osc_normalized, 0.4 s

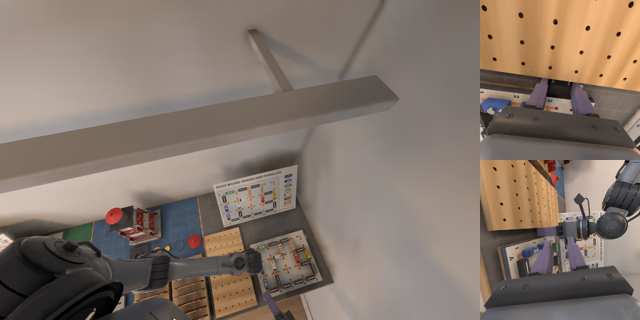R 162 -130 125, 40 87 -30, 13 27 95, 30. L 234 -14 19, 0 0 -100, 70 71 0, 45. Base. Camera 216 35 1020, 42 26 -87, 54 -84 0

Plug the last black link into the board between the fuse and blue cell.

[0.000, 0.000, 0.000, 0.000, 0.000, 0.000, 0.36, 0.003, -0.001, 0.002, 0.000, 0.000, -0.002, 0.89, 0.000, 0.000, 0.000]
